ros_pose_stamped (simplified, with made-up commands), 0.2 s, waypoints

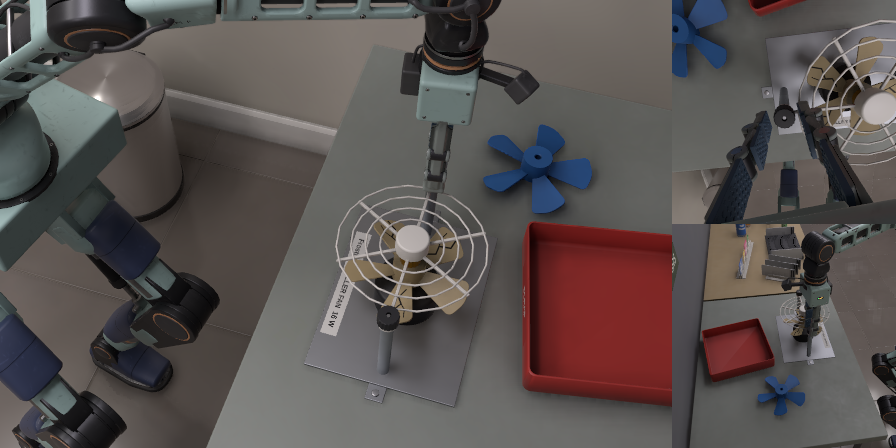R 574 219 152, 1 -1 -100, 37 -93 1, 35. Base. Camera 822 -453 1018, -29 50 -82, 86 51 0
pose: {position: {x: 0.5738, y: 0.2194, z: 0.1520}, orientation: {x: 0.982, y: 0.188, z: 0.002, w: 0.004}}
gripper: {position: 0.0351}
base: {forward: 0.0000, left: 0.0000, turn_left: 0.000}

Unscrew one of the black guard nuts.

pose: {position: {x: 0.5730, y: 0.2189, z: 0.1520}, orientation: {x: 1.000, y: 0.026, z: 0.002, w: 0.004}}
base: {forward: 0.0001, left: 0.0000, turn_left: 0.000}
